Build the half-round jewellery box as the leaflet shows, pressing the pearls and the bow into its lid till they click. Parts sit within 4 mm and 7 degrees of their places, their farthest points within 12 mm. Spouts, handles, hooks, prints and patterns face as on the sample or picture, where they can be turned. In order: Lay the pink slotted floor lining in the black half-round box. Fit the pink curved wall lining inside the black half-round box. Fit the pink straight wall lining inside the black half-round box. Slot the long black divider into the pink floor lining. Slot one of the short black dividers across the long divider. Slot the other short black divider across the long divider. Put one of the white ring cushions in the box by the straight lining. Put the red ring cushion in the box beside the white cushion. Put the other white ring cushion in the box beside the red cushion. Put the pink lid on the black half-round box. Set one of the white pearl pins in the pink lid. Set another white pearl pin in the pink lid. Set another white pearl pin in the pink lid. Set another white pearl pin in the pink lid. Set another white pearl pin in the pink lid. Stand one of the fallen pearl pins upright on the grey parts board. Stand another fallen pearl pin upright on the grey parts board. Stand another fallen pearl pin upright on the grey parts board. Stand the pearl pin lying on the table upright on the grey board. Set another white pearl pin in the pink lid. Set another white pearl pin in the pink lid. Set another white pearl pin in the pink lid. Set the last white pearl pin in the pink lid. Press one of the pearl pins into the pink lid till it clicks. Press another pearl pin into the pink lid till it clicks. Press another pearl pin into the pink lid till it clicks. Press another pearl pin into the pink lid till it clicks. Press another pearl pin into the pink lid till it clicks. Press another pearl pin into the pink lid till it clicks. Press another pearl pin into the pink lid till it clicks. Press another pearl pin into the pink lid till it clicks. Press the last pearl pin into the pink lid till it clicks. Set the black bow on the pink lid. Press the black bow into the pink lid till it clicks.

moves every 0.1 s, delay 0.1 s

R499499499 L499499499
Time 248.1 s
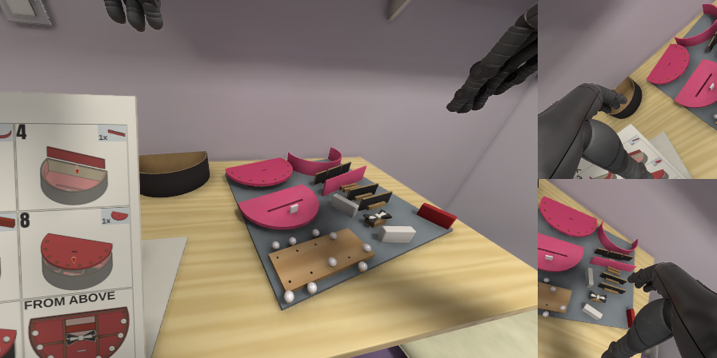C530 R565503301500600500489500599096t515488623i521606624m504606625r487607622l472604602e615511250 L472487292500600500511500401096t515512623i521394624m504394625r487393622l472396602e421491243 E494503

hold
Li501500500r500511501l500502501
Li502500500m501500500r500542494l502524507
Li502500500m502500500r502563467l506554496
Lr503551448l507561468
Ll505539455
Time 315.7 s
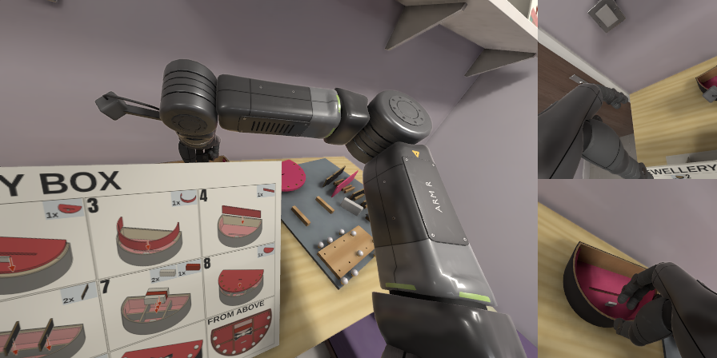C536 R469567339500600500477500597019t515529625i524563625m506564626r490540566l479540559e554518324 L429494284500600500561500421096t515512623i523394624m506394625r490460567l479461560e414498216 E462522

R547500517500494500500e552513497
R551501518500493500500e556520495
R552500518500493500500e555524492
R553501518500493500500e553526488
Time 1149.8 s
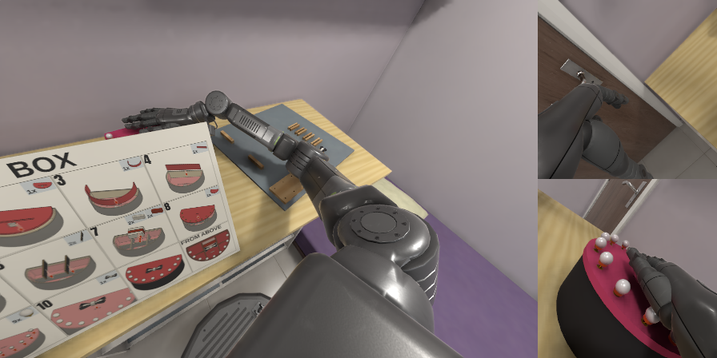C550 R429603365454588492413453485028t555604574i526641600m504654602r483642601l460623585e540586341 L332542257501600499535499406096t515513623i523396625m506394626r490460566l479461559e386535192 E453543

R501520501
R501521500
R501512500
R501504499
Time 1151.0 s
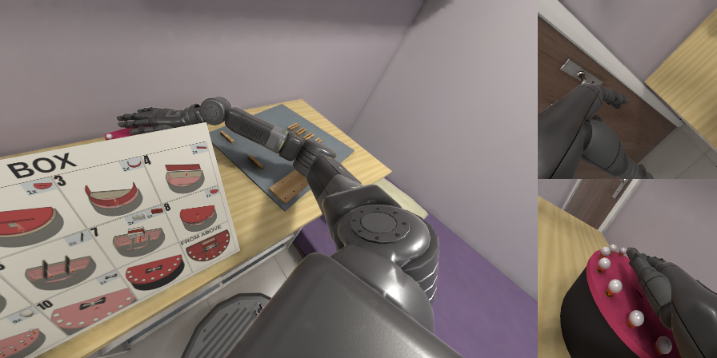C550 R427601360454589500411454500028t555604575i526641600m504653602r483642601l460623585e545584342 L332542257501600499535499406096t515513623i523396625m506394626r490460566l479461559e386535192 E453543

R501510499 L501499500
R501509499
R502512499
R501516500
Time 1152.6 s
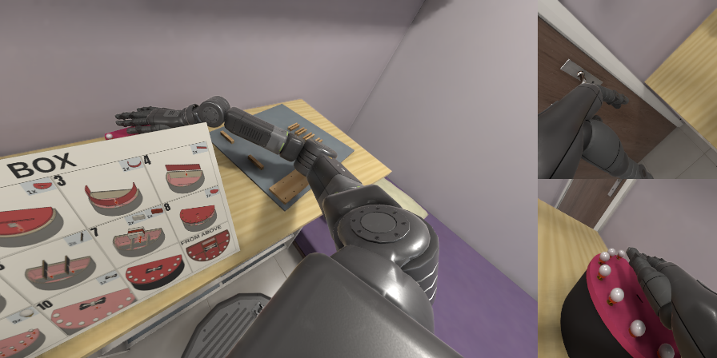C550 R427599359453588501412453502029t555604575i526641600m504653602r483642601l460623585e545583342 L332542257501600499535499406096t515513623i523396625m506394626r490460566l479461559e386535192 E453543

hold
hold
hold
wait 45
R501499497500495500500
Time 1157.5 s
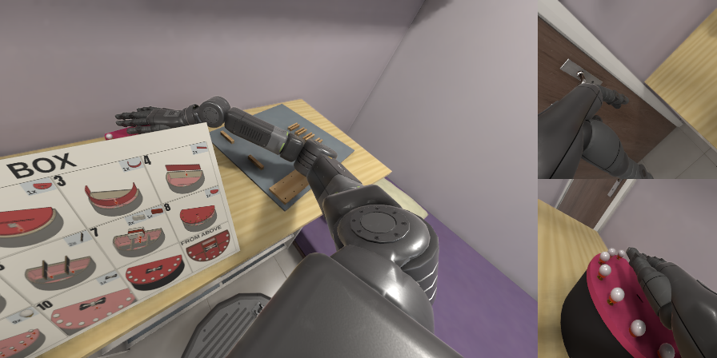C550 R427599359453588501412453502029t555604575i526641600m504653602r483642601l460623585e545583342 L332542258501600499535499406096t515513623i523396625m506394626r490460566l479461559e386535192 E453543

R501499493500489500500
R501499491500484500500
R501499489500482500500
R501498488500481500500
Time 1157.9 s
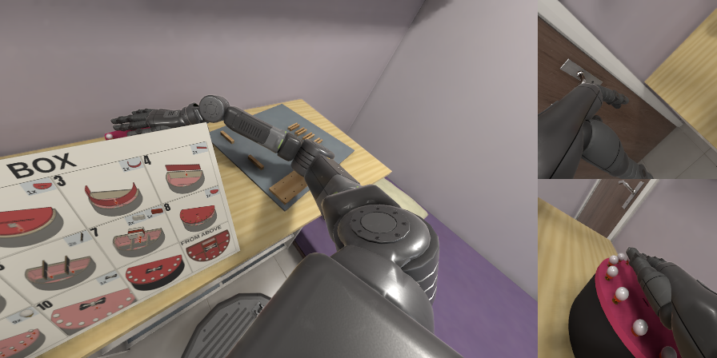C550 R427599356454588493412453488029t555604575i526641600m504653602r483642601l460623585e543584342 L332542258501600499535499406096t515513623i523396625m506394626r490460566l479461559e386535192 E453543

R501498488500481500500
R500499488500480500500
R500499488500480500500
R500499488500480500500
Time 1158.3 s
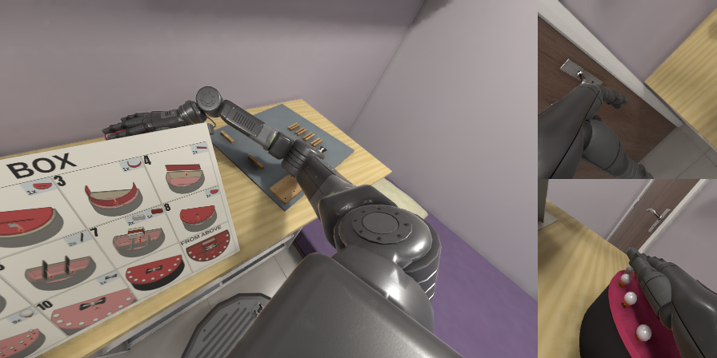C550 R427599351457588481419453464029t555604575i526641600m504653602r483642601l460623585e536585341 L332542258501600499535499406096t515513623i523396625m506394626r490460566l479461559e386535192 E453543

R501498488500480500500e475492500
R501499487500481500500e474491500
R500499488500481500500e473491499
R500499488500480500500e469490497
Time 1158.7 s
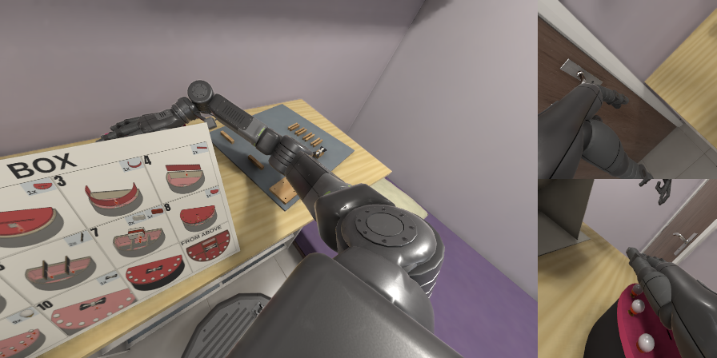C550 R428599346464588470432453443029t555604575i526641600m504653602r483642601l460623585e527582341 L332542257501600499535499406096t515513623i523396625m506394626r490460566l479461559e387535192 E453543

R500499488500480499500
R500498487500481499500
R500500487500481500500
R501502489500483500500
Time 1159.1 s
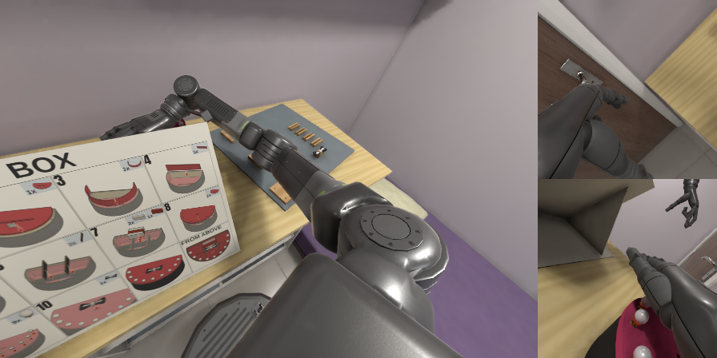C550 R428599340475588460453453425029t555604575i526641600m504653602r483642601l460623585e512577338 L332542257501600499535499406096t515513623i523396625m506394626r490460566l479461559e387535192 E453543

R501505490500485500500
R501508494500491499500
R501511497
R502511500
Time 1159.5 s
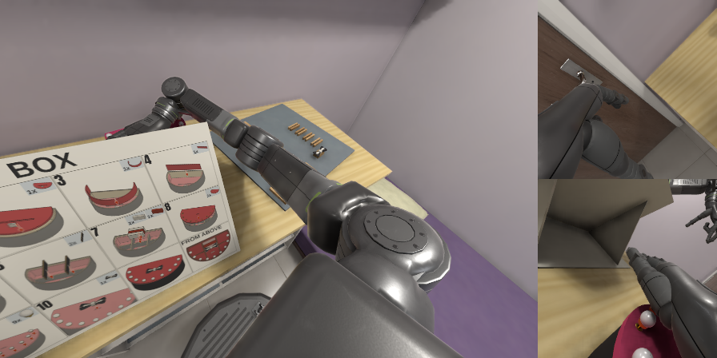C550 R428602337481588457464453419029t555604575i526641600m504653602r483642601l460623585e506574336 L332542257501600499535499406096t515513623i523396625m506394626r490460566l479461559e387535192 E453543

R502510500
R502513500
R501516500
R501518500
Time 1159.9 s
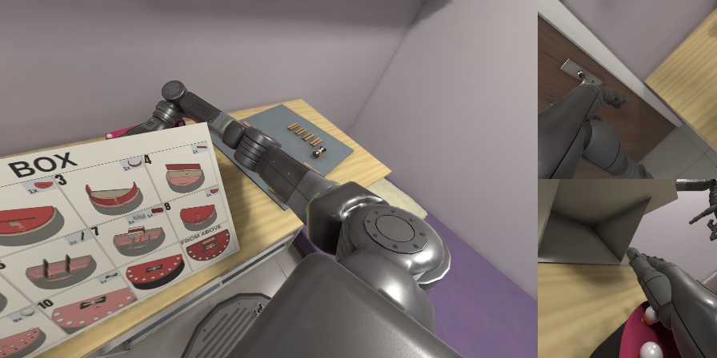C550 R428604338482589458464454419028t555604574i526641600m504653602r483642601l460623585e504575336 L332542258501600499535499406096t515513623i523396625m506394626r490460566l479461559e386535192 E453543

R502516500
R502510499
R502502499
R502491499
